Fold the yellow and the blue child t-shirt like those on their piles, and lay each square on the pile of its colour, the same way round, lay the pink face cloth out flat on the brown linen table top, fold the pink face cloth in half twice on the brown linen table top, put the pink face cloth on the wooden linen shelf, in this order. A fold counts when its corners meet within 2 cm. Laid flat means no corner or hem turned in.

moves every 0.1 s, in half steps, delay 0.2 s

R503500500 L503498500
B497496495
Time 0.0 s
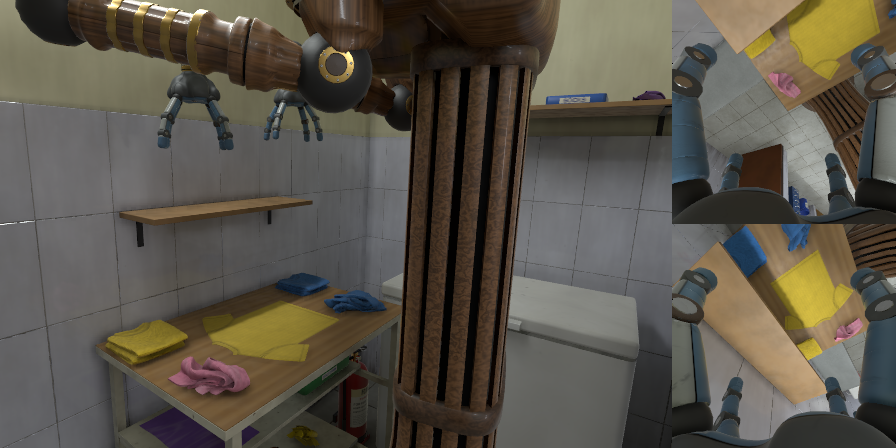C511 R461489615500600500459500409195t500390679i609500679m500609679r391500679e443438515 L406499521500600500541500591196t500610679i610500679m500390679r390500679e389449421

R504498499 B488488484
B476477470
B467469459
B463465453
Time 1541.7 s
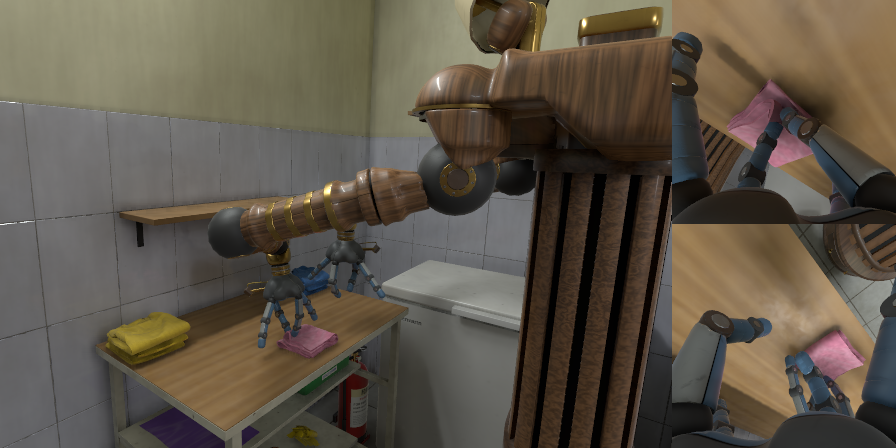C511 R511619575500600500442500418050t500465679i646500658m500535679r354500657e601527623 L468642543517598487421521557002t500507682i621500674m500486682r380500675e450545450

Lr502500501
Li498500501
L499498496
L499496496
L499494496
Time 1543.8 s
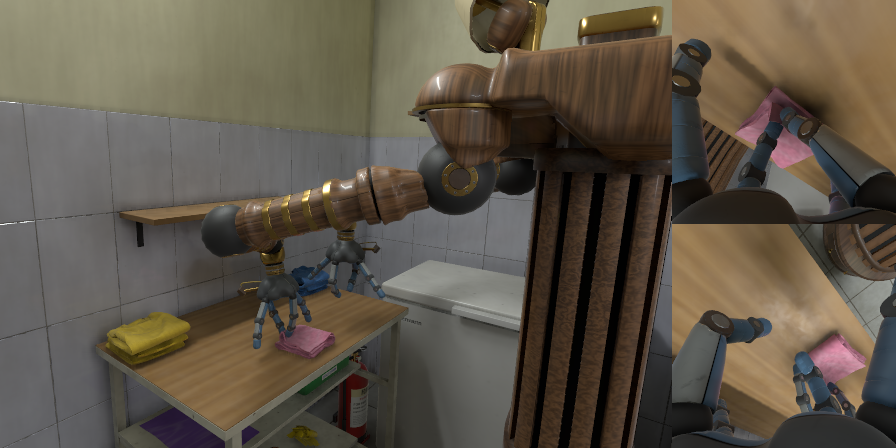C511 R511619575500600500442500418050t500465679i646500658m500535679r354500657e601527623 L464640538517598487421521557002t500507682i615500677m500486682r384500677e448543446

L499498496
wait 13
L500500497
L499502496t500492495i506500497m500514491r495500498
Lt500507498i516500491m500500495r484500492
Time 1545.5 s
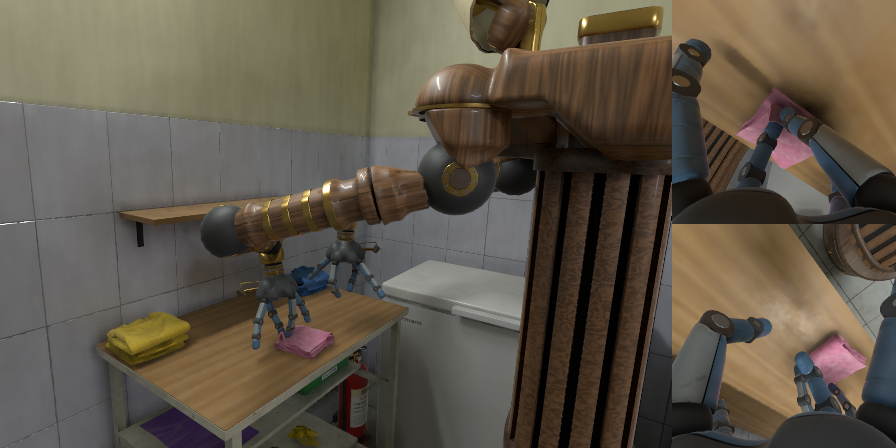C511 R511619575500600500442500418050t500465679i646500658m500535679r354500657e601527623 L463640538517598487421521557002t500507682i615500677m500486682r384500677e448544445

L500502497t500520498i526500484m500487497r477500487
Lt500522498i519500488m500485497r483500489
Lt500520500i513500491m500484500r487500490
Lt500508499i508500494m500492501
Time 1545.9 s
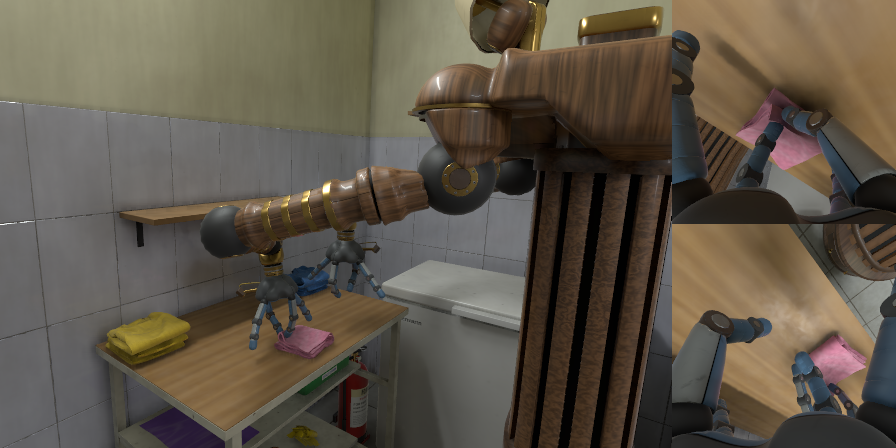C511 R511619575500600500442500418050t500465679i646500658m500535679r354500657e601527623 L463641537517598487421521557018t500518680i634500666m500481678r366500667e448544445

L500496497t500502499i507500495r494500495
L500492497t500499499
L500488497
L502484496t500499500r495500496
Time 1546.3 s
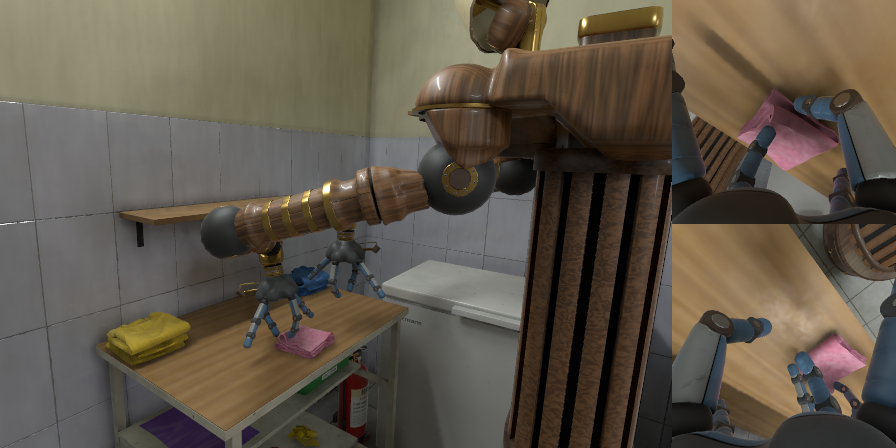C511 R511619575500600500442500418050t500465679i646500658m500535679r354500657e601527623 L463640537517598487421521557042t500531679i646500658m500470679r362500664e448544445

L502478496r495500496
L499470496r495500496
L495464491r496500496
L494460482r497500497e491480489
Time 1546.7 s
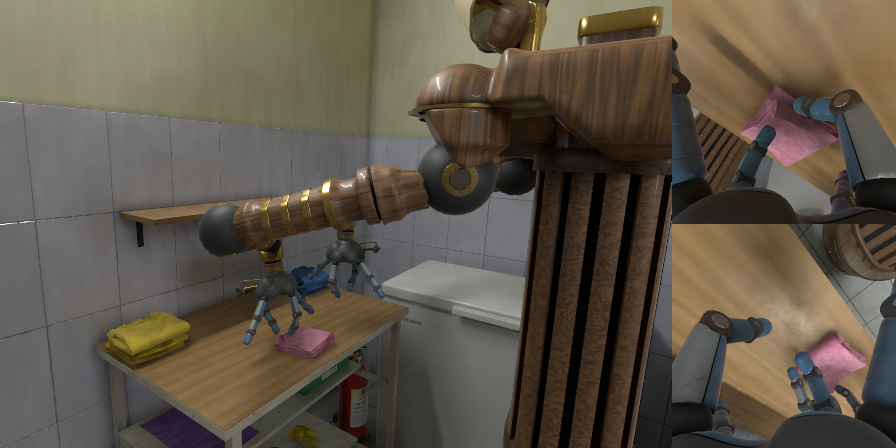C511 R511619575500600500442500418050t500465679i646500658m500535679r354500657e601527623 L463636537517598487420521557040t500530679i645500659m500470679r358500661e447542444

L492460473e488476479
L488462466e488478469
L489468460500500500500
L487474462
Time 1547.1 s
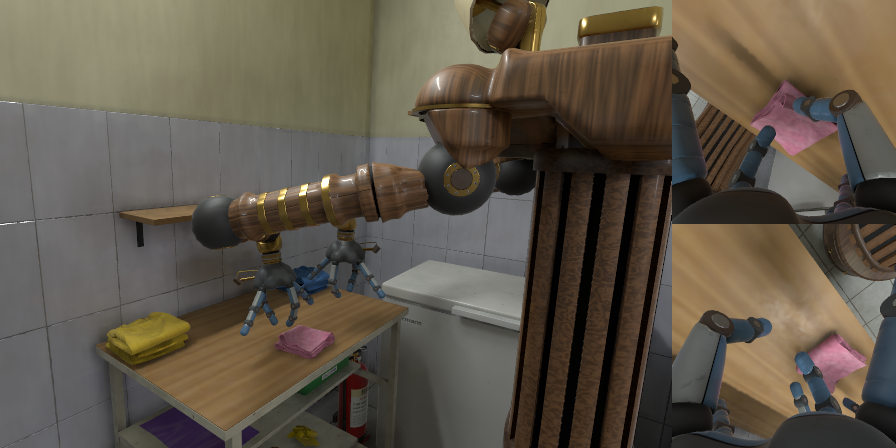C511 R511619575500600500442500418050t500465679i646500658m500535679r354500657e601527623 L461628533517598488420521557040t500530679i645500659m500470679r354500658e444536438

L490484467
L495492481
hold
L502498499
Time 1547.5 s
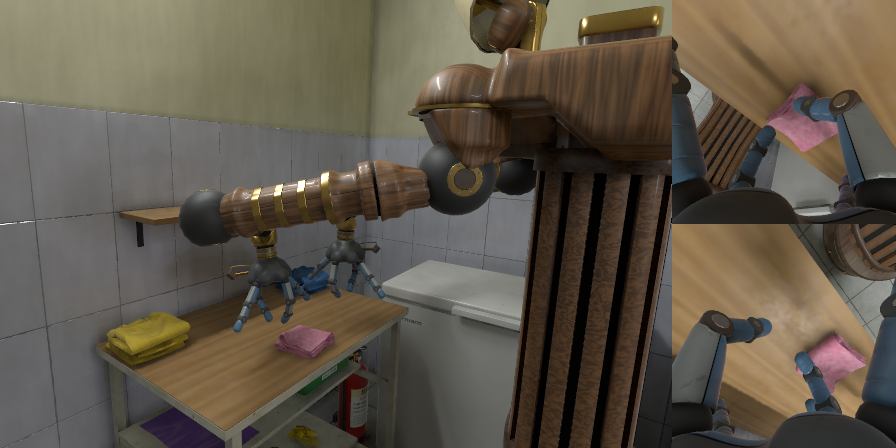C511 R511619575500600500442500418050t500465679i646500658m500535679r354500657e601527623 L459624526516598488420520557040t500530679i645500659m500470679r354500658e442535431

hold
hold
hold
R502500499e496498498 Le502496506
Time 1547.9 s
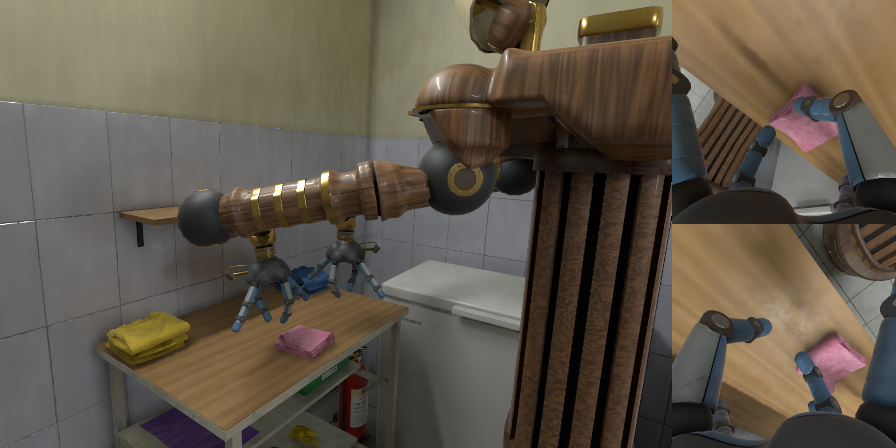C511 R511619575500600500442500418050t500465679i646500658m500535679r354500657e601527623 L458623526517598488420521557040t500530679i645500659m500470679r354500658e442535431

Re496494498 L502500499
Re495494497 Le503492508
Re495494497 Le503492508
Re493490495 L500500497e505490506
